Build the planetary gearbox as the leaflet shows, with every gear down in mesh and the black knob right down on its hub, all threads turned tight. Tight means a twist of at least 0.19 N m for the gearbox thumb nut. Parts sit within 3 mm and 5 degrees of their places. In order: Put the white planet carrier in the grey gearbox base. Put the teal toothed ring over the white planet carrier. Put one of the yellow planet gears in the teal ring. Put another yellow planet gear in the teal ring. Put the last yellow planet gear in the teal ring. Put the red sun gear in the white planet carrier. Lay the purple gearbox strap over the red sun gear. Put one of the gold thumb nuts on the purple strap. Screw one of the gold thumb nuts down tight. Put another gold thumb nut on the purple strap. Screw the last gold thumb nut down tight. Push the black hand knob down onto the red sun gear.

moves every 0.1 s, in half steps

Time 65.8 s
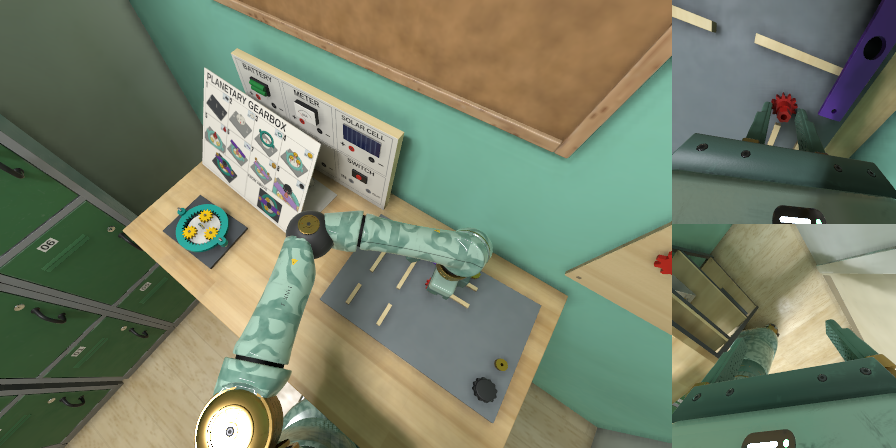C564 R624651133500600500546500411110e582624081 L554687296500600500549500587034e482630306

L500514498
hold
hold
L498500500500500500474
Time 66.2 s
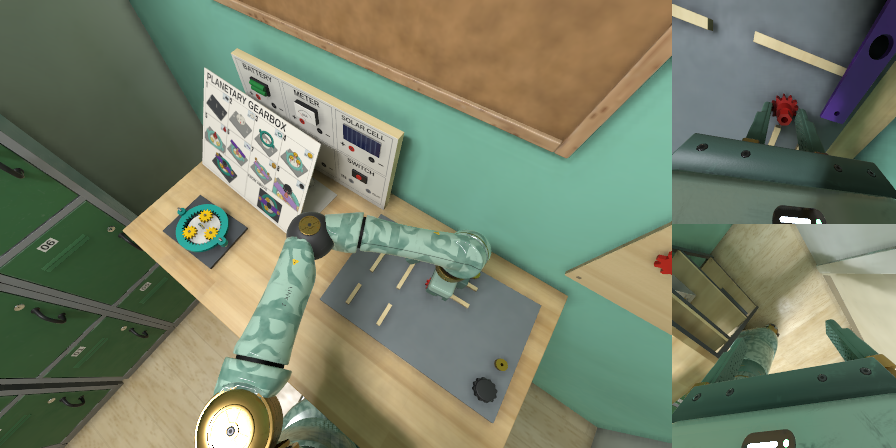C564 R624651133500600500546500411110e582624081 L554689296500600500549500587034e483631306

hold
hold
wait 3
L500488500
L500476500
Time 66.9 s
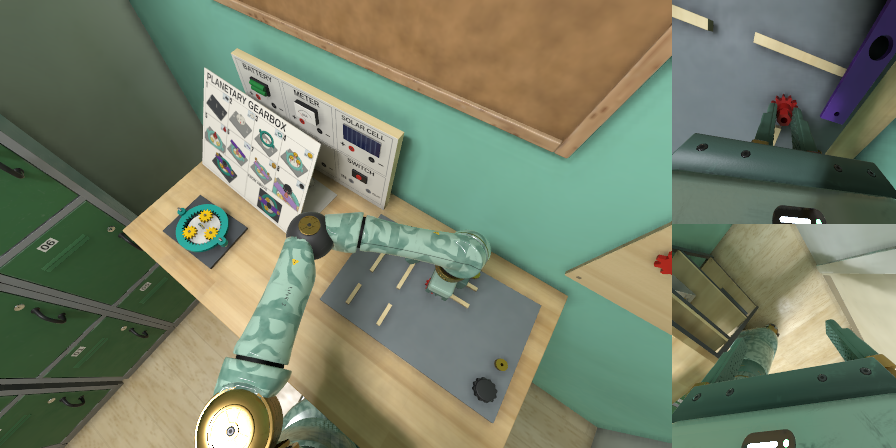C564 R624651133500600500546500411110e582624081 L554689296500600500549500587020e482630306

L500456500
L494442500
L468436508
L439442516
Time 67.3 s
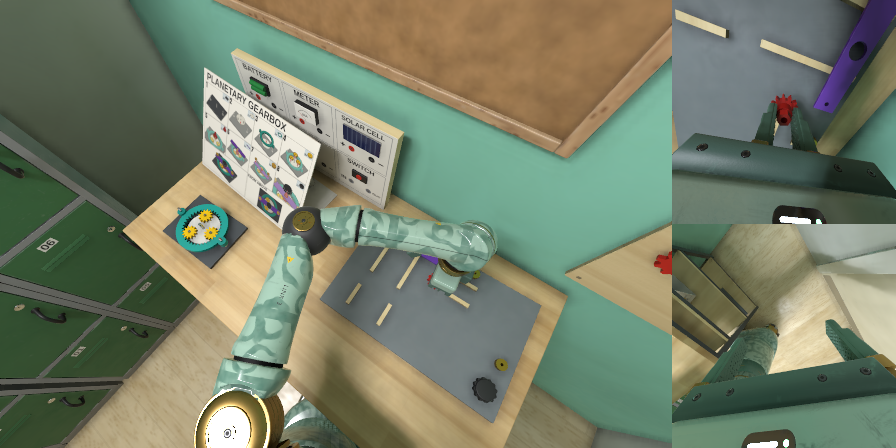C564 R624652133500600500546500411110e582624081 L552678297500600500549499587020e480625307

L413464525
L400486528498502502500
L392498531
L390500531
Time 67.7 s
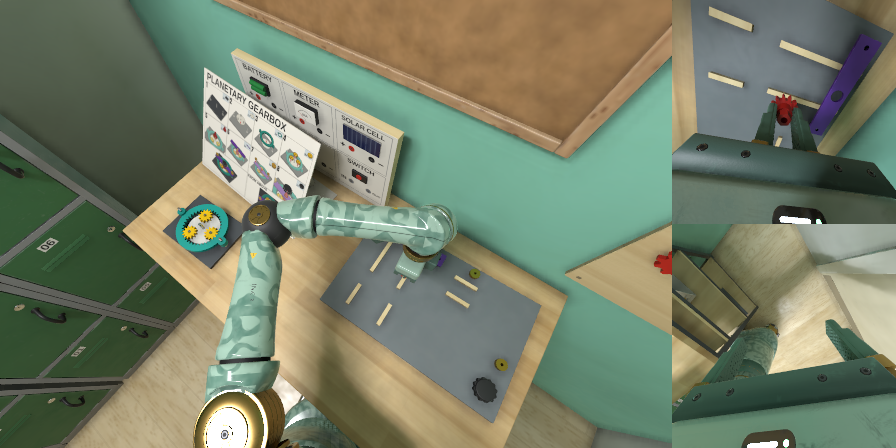C564 R624651133500600500546500411110e582624081 L532673302501600500550500587020e460624309

L390500531
L390500531
L390500531
L390500531
